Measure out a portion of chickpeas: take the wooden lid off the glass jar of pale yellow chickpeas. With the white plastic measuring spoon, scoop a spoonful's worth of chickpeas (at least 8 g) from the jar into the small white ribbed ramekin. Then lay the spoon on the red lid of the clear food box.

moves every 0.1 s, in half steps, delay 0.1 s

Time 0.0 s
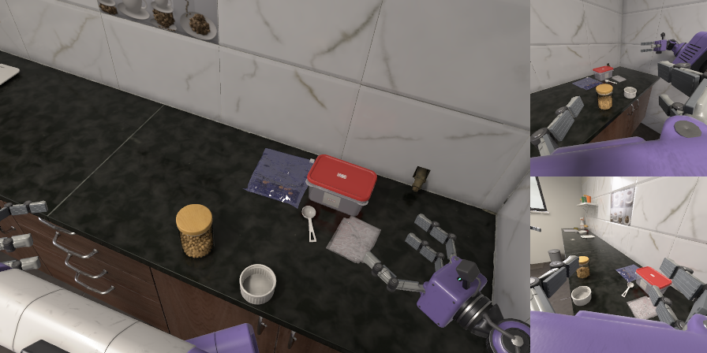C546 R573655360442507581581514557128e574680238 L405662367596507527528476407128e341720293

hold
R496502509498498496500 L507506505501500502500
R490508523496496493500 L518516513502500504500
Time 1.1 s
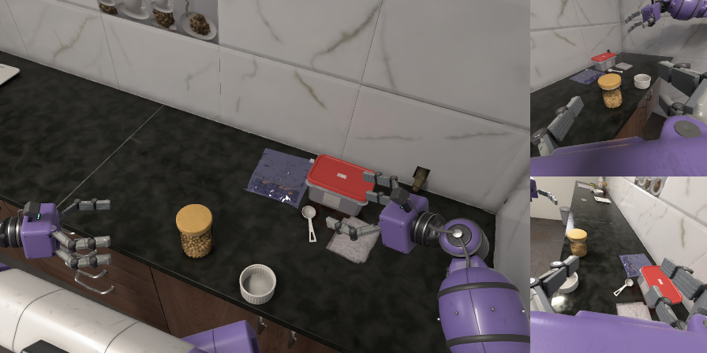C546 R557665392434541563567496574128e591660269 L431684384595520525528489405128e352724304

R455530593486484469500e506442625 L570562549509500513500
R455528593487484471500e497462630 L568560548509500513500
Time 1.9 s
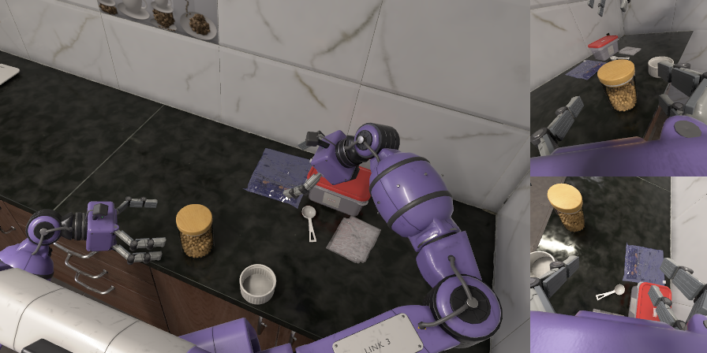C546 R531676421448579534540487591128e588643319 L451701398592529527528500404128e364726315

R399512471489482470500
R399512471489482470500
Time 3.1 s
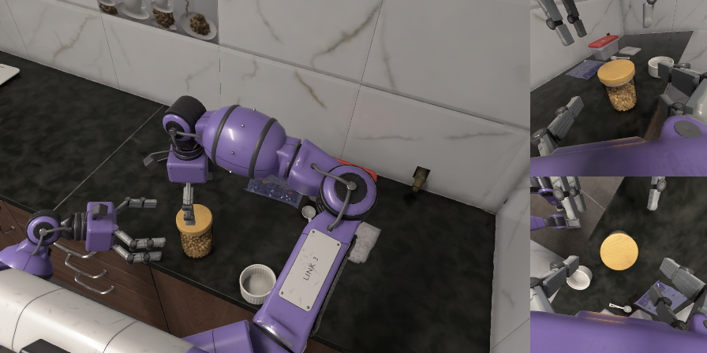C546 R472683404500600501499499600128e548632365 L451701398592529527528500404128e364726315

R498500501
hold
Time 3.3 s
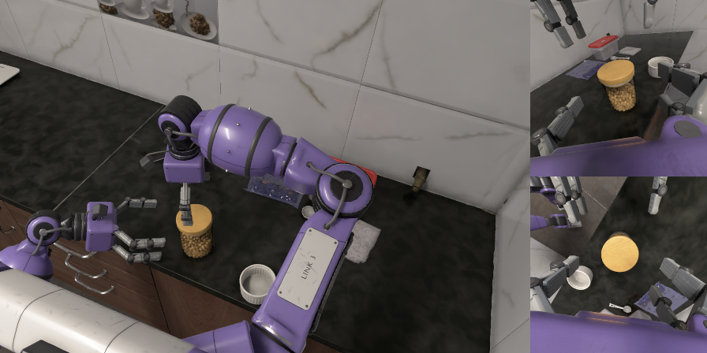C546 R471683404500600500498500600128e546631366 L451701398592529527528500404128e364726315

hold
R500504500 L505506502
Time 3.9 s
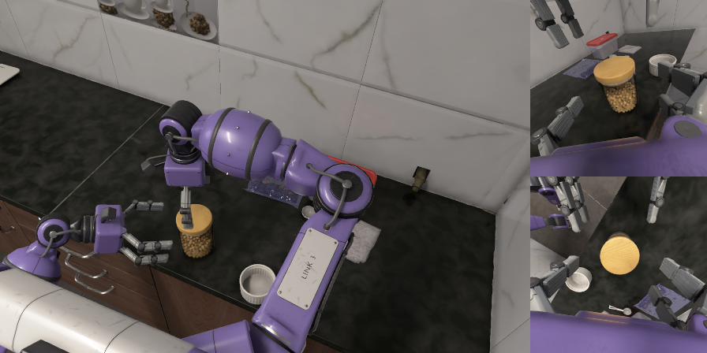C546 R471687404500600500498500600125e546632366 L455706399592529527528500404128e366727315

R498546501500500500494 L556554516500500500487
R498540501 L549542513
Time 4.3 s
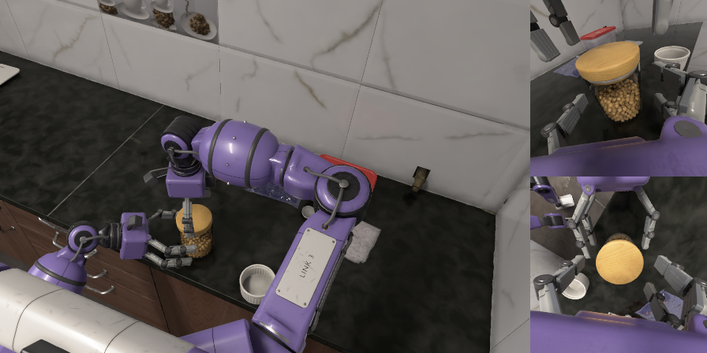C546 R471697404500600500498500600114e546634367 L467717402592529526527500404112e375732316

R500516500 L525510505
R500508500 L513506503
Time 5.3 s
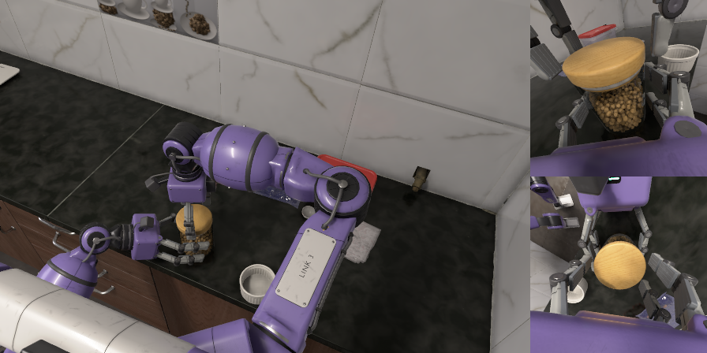C546 R471700404500600500498500600088e546634367 L472719404592529527528500404088e379732318

hold
hold
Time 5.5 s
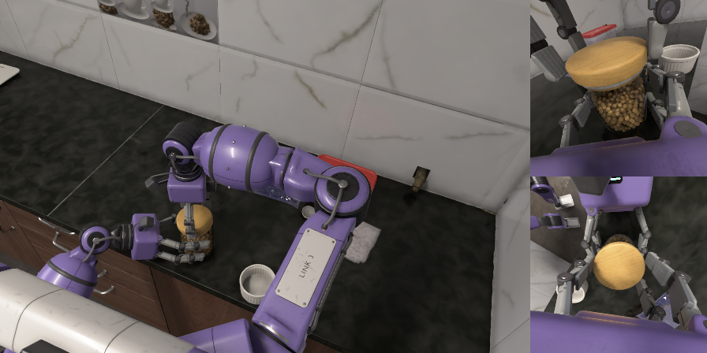C546 R471700404500600499498501600086e546634367 L472719404592529527528500404088e379732318

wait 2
R501496502
R501492502
R500482500
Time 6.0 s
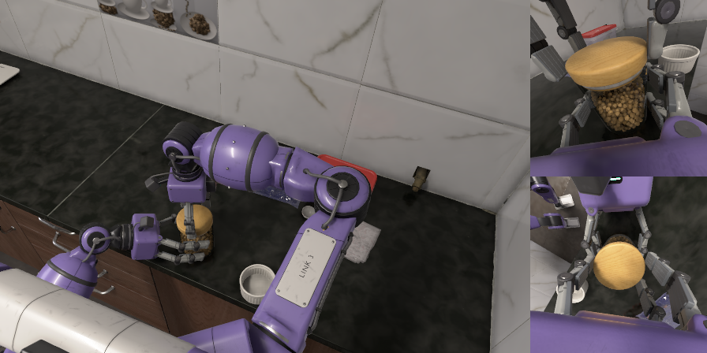C546 R471699404500600499498501600085e546634367 L472719404592529527528500404088e379732318

R502476499
R518472495500504500500
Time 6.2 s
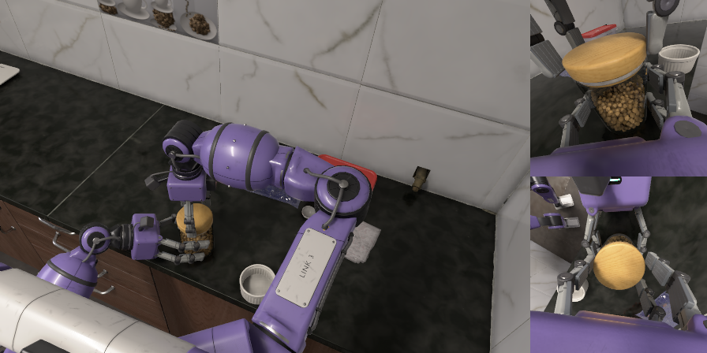C546 R471698404500600500498500600085e546634367 L472719404592529527528500404088e379732318

R540472491500512500500
R566478484500520500500e557510466
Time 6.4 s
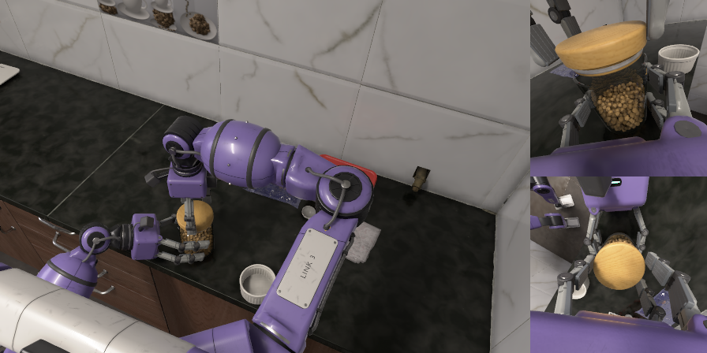C546 R472695403500600500499500600085e548633366 L472719404592529527528500404088e379732318

R588488479500524500500
R601498477498528501500
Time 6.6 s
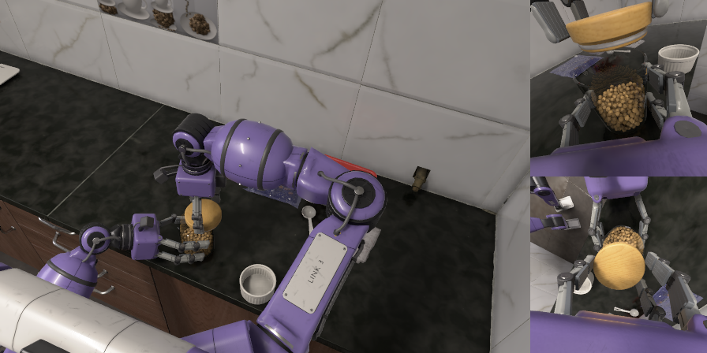C546 R479692402500600500507499600085e554634362 L472719404592529527528500404088e379732318

R601504477498530501500 L500500500
R598516476499530498500
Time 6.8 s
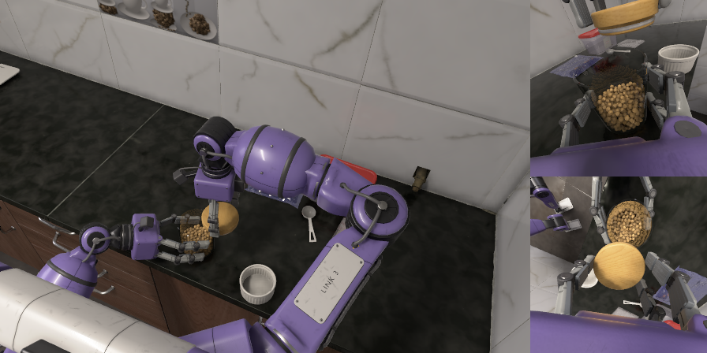C546 R490692399499600501517500599085e562635355 L472719404592529527528500404088e379732318

R596528477499530498500
R595536478499528498500
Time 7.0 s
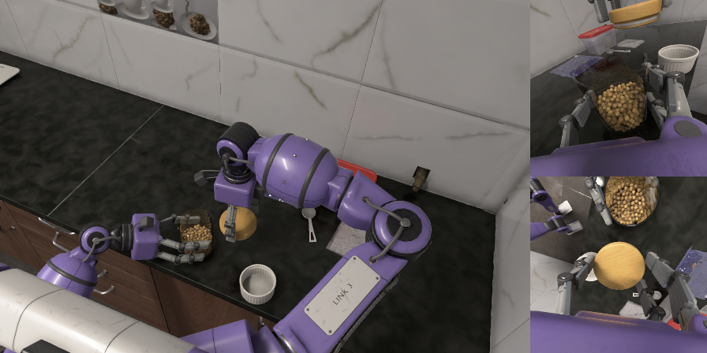C546 R501693397499600500529500596085e570636348 L472719404592529527528500404088e379732318

R595540478499528498500
R595538478499530498500
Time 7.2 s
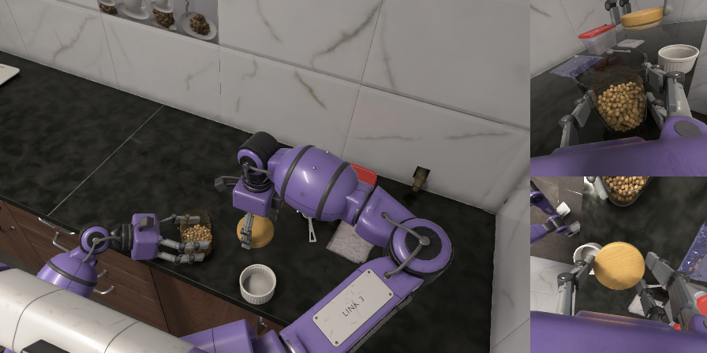C546 R511697394500600500539500592085e576638340 L472719404592529527528500404088e379732318

R595538478500530500500
R590538478500530500500
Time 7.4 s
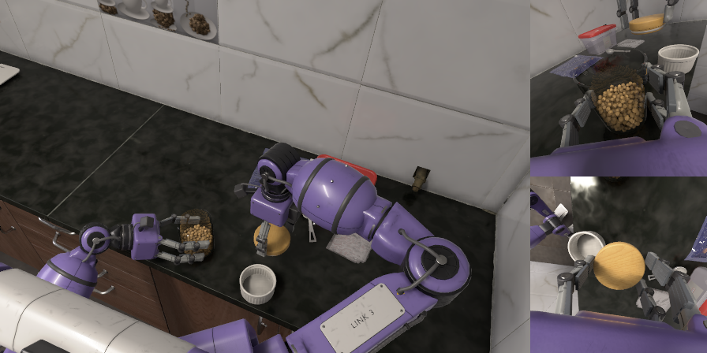C546 R522702392500600500549500587085e582641332 L472719404592529527528500404088e379732318

R587540480500532500500
R581540483499534498500
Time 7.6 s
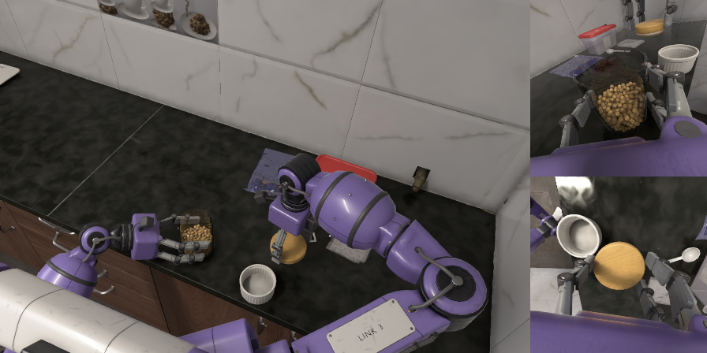C546 R532706389500600500559500581085e586643324 L472719404592529527528500404088e379732318

R577538483499534498500
R574536482500534500500
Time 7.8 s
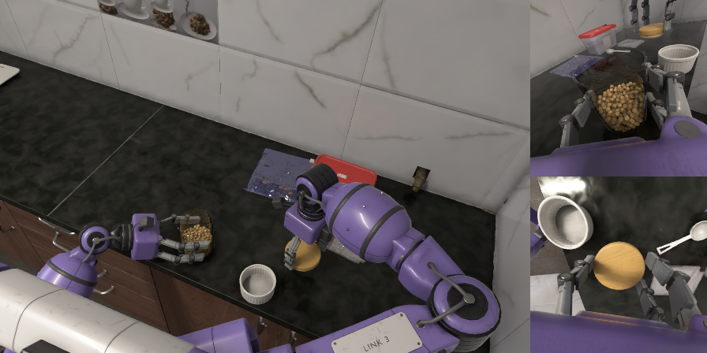C546 R541710387500600500569500572085e588644318 L472719404592529527528500404088e379732318

R572538483502536499500e517532451
R568538483501534497500
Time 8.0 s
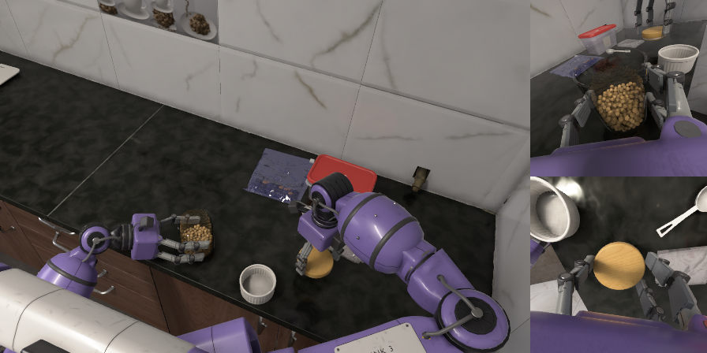C546 R549715385499600500578501563085e590645312 L472719404592529527528500404088e379732318

R558536486500528500500
R538532491500518500500
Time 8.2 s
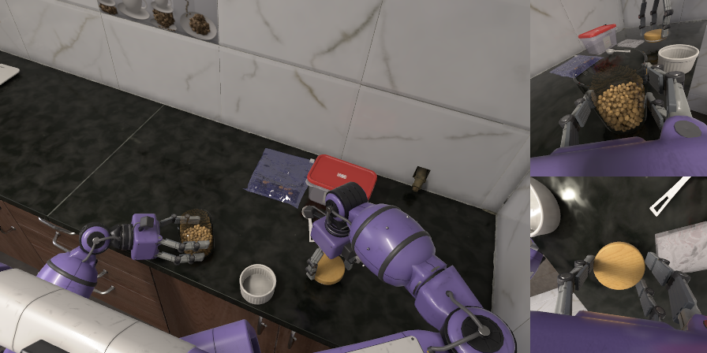C546 R557719383500600500586500552085e592649307 L472719404592529527528500404088e379732318

R521528496500510500500
R508522498
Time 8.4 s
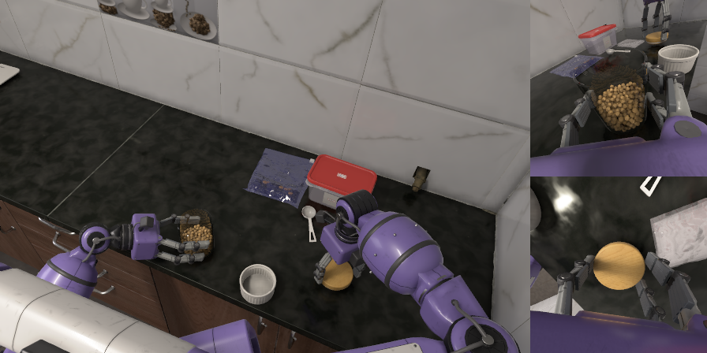C546 R561723382499600500589501545085e592650304 L472719404592529527528500404088e379732318

R502514499502500499518
hold
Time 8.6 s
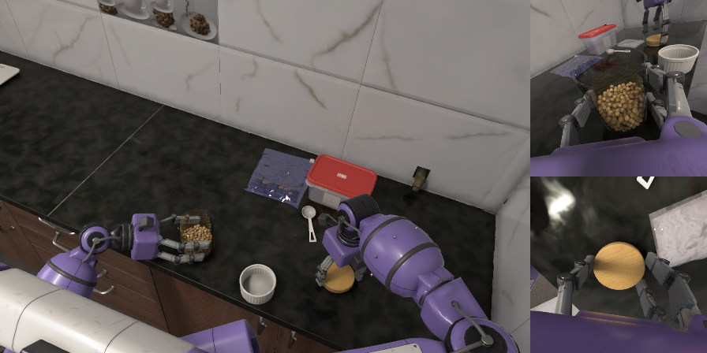C546 R563725382499600500590501543085e592650304 L472719404592529527528500404088e379732318

hold
hold
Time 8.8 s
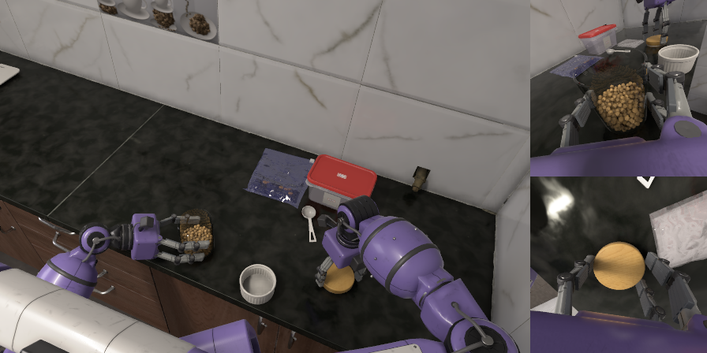C546 R563726382500600500590500544086e593650304 L472719404592529527528500404088e379732318

hold
hold
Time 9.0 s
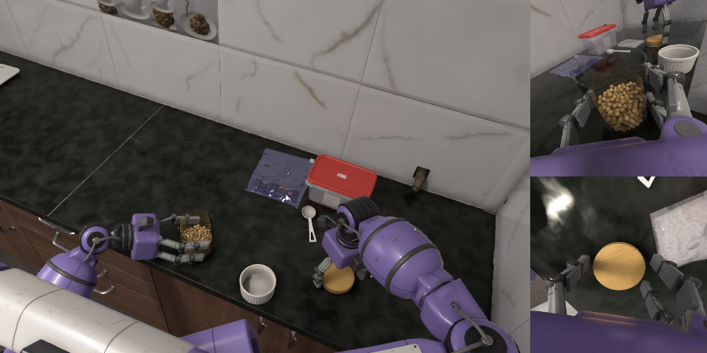C546 R563726382500600500590500544104e593651304 L472719404592529527528500404088e379732318

hold
hold
R500490500 L500492500
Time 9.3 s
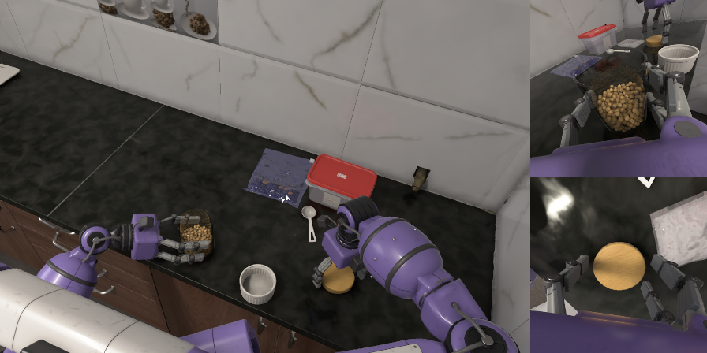C546 R563726382500600500590500544104e592651304 L472719404592529527528500404088e379732318

R499478503500502500497 L503484501
R497464504500504500500 L514470509505498502500
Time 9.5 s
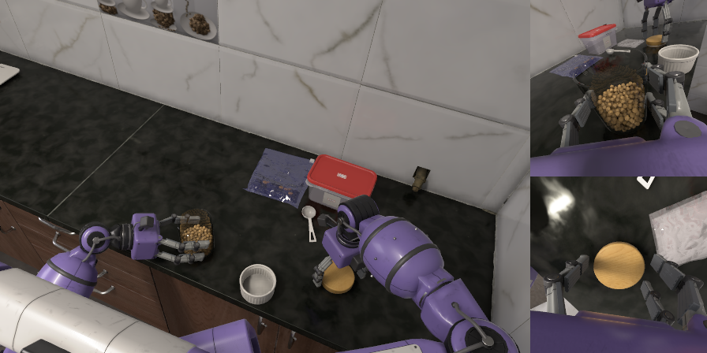C546 R563724382500600500590500544104e593651304 L472718404592529527528500404088e379732318

R494458510500508500489 L526466520511496503500
R490466523497518499500 L548468536519492506500
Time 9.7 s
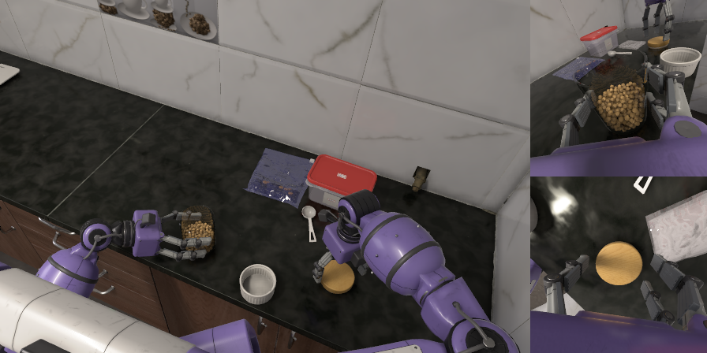C546 R562720383500600501591500542104e593650304 L474715405591530528529503404088e379731319

R483480536497528499478 L566476549525490510500
R478488545500534500500 L577480557528488510500e559486540
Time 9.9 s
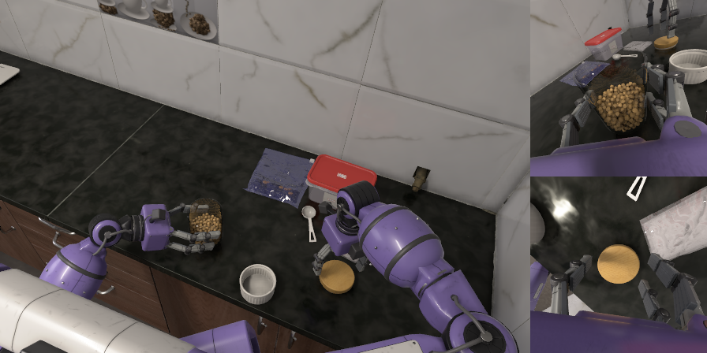C546 R561717386500600500594500534087e592650306 L480712410589530534532511406088e382729323

R476492546500536500489 L578482559531486511500e566488536
R476494546500536500500 L577482557531486511500
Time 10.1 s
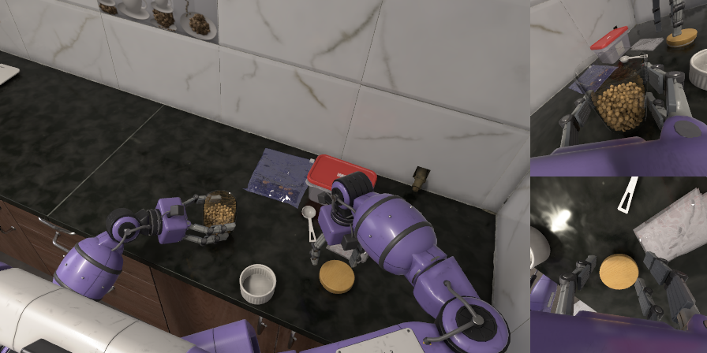C546 R558716391500600499598500521079e591648312 L488711416587530540535522409088e388727328

R477498548502536499484 L570482554528488510500
R477502548502536499500 L552488541520492508500
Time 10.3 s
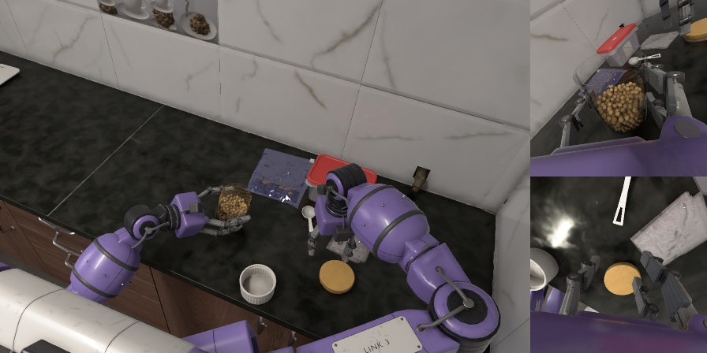C546 R556715396500600499600500507068e589647318 L497709423583529548538534414088e395725331

R476506546502536499484 L532490524513494504500
R475508544502534499500 L514494511
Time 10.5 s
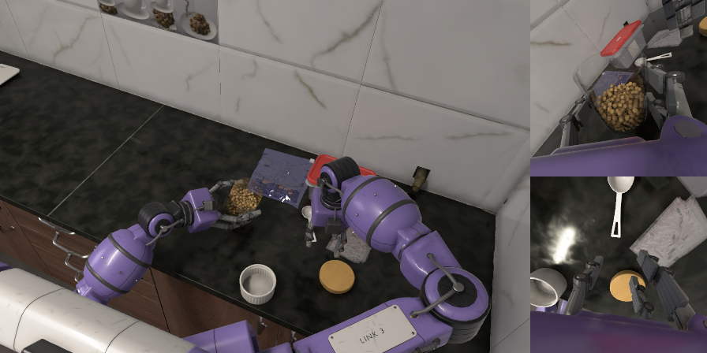C546 R553716401500600499600500493056e587646323 L502708427581528552539540417088e401723334

R476506541501532502492
R484504531501526502500
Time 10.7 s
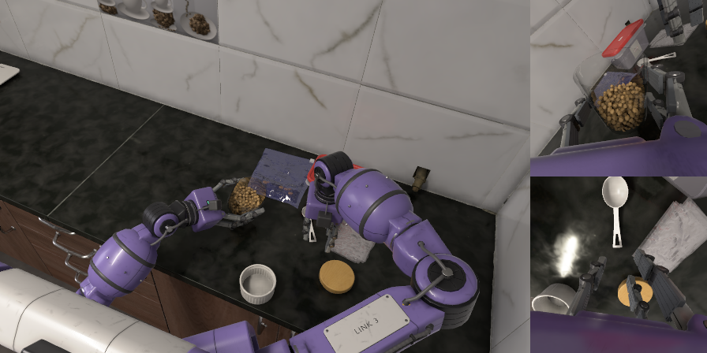C546 R551717406500600499598499480044e584645329 L503708427581527553540542418088e403722335

R490504521502516499500 L499496498502500499500
R496502509502508499500
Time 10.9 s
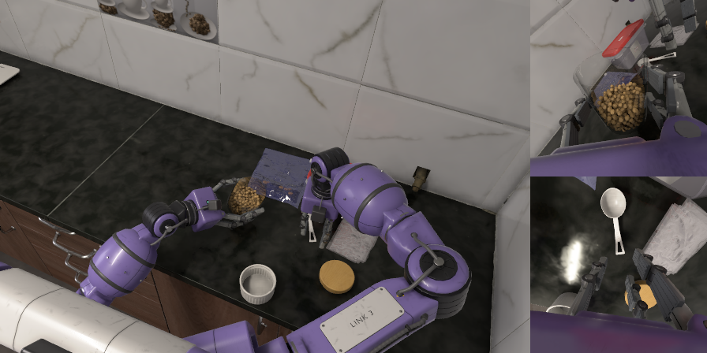C546 R549717409500600499596500471042e582644332 L503708427581527553540542418088e403723335

hold
hold
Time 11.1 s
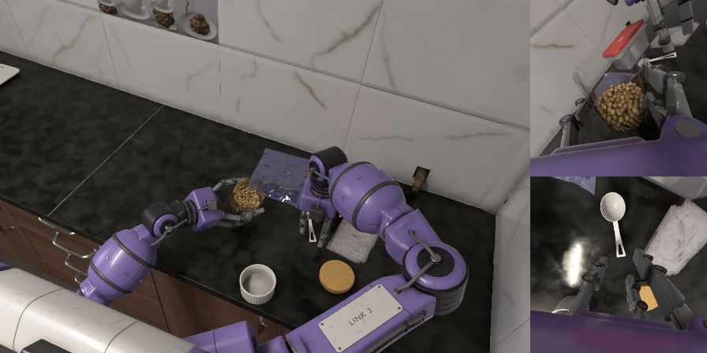C546 R549717410500600500595500469042e582643334 L503708427581526553540542419088e403723335

hold
hold
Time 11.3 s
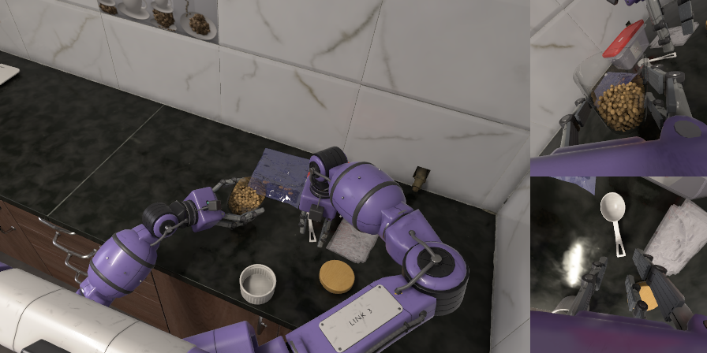C546 R549717410500600500595500469042e582643333 L503708427581526553540542419088e403723335

R500508500
R500520500500500500496
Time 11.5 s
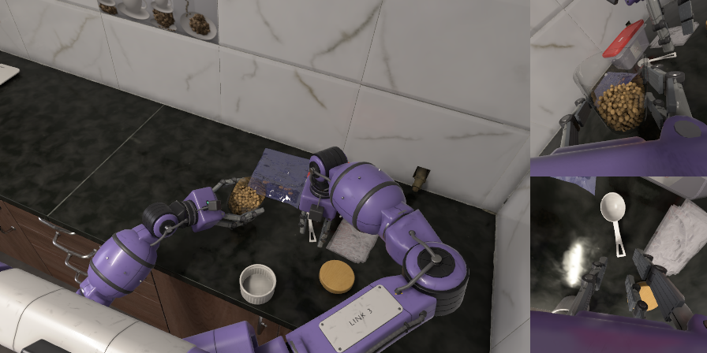C546 R549718410500600500595500469042e582643333 L503708427581526553540542419088e403723335

R501534502 L500498500
R499542503500500500494
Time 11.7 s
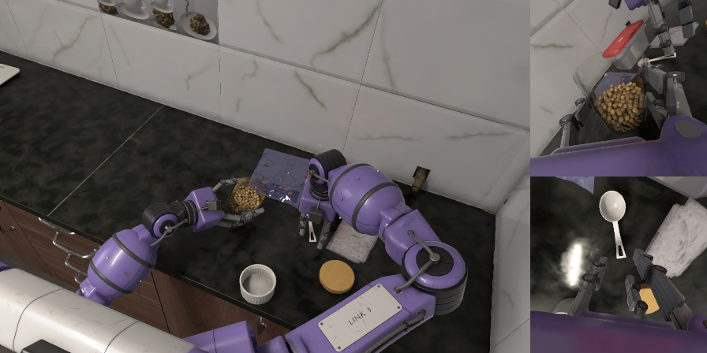C546 R549720410500600500595500469042e582643334 L503708427581526553540542419088e403723335

R499538503
R500528500
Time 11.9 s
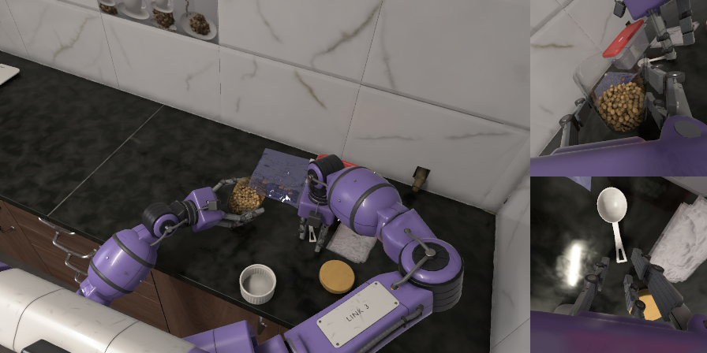C546 R549725411500600499595500469036e581643335 L503708427581526553540542419088e403723335

R502518499
R500510500
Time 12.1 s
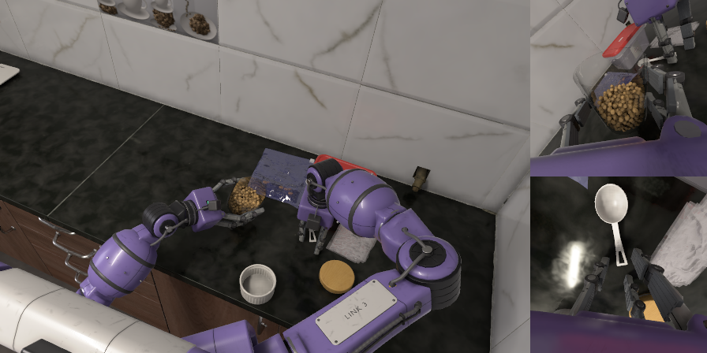C546 R549728411500600500595500469037e580643336 L503708427581526553540542419088e403723335

hold
R500508500500500500490
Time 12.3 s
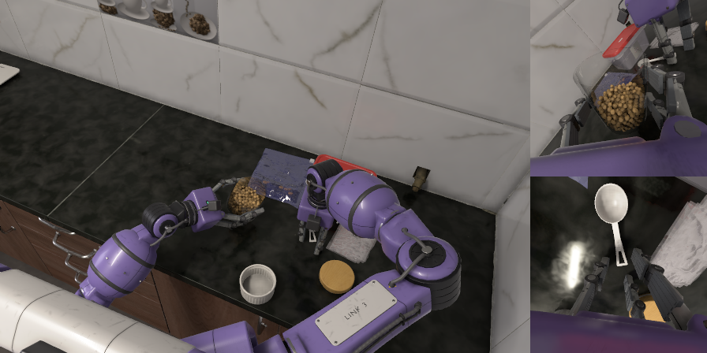C546 R549728411500600500595500469037e580643336 L503708427581526553540542419088e403723335

R500508500500500500490
R500508500500500500490
hold
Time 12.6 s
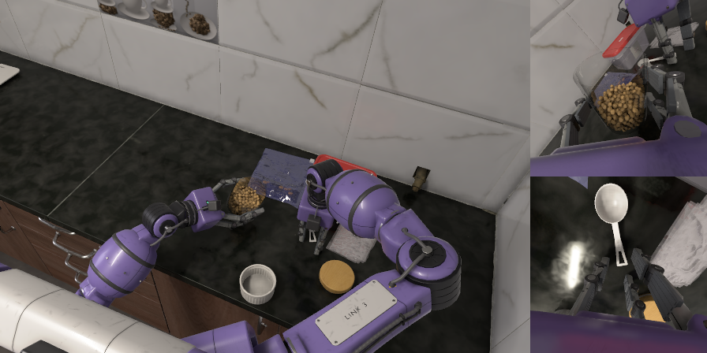C546 R549728411500600500595500469037e580643336 L503708427581526553540542419088e403723335

hold
R502508499500500500473
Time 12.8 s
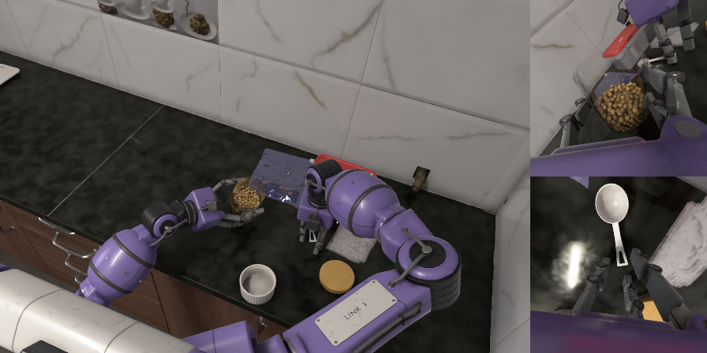C546 R549728411500600500595500469027e580643336 L503708427581526553540542419088e403723335

hold
hold
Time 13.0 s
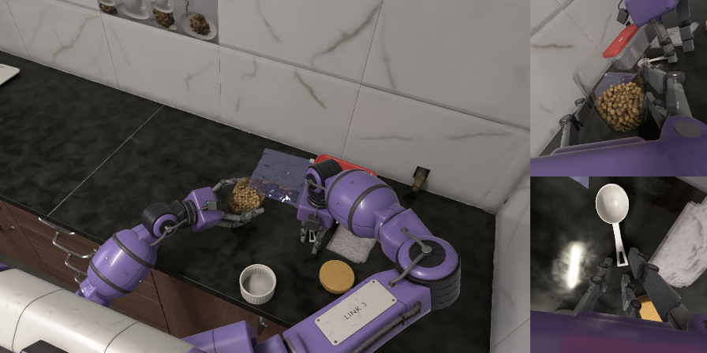C546 R549728411500600500595500469020e580643336 L503708427581526553540542419088e403723335

hold
hold
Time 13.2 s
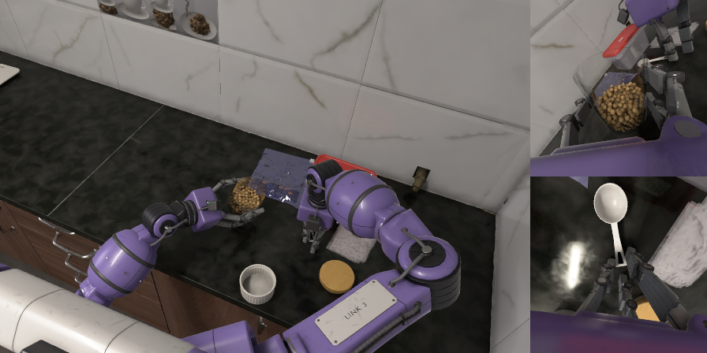C546 R549728411500600500595500469014e580643336 L503708427581526553540542419088e403723335

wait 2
R502500499 L500498500504500503500
R502494499e499494498 L500498500509500504500
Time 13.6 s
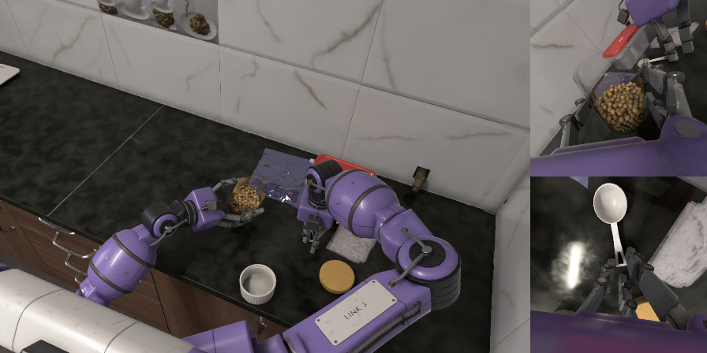C546 R549728411500600500595500469014e580643336 L503708427581526553540542419088e403723335

R499480498 L500498500517500507500
R495468496500498500500 L499498498523500510500
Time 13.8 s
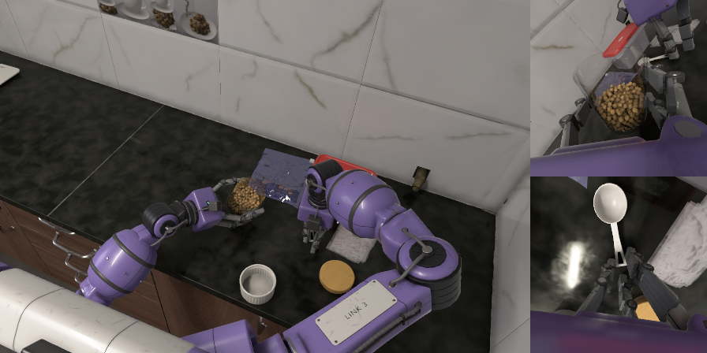C546 R549728411500600500595500469014e580643336 L503708427580526554539545420088e402723335

R491456491500496500500 L499498498524500512500
R485452483500492500500 L500498500525500514500
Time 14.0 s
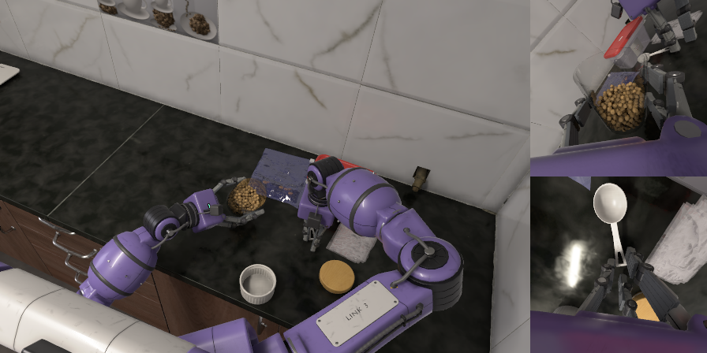C546 R548724411500600500595500470014e581643335 L503708427579524556537554424088e402723334

R474448475500488500500 L500498500527500513500
R467446467499486498500 L499496498529500512500
